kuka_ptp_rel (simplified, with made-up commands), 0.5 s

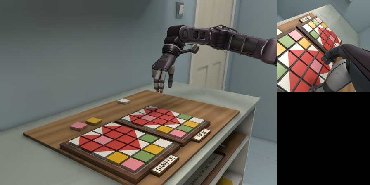R joints 103 61 -96 105 105 -59 -14, 490 -178 132, -1 -2 -100, 56 83 -3, 60, tips 13 3 105, 20 76 106, 5 75 106, -8 34 55, -18 33 50. Torso joints 568. Base. Camera 581 711 360, 0 -96 -27, -100 -1 4

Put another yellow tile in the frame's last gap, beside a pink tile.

PTP_REL {A1 0.33, A2 4.08, A3 2.70, A4 -2.85, A5 4.28, A6 -3.64, A7 -6.78}
GRIP(60.3)
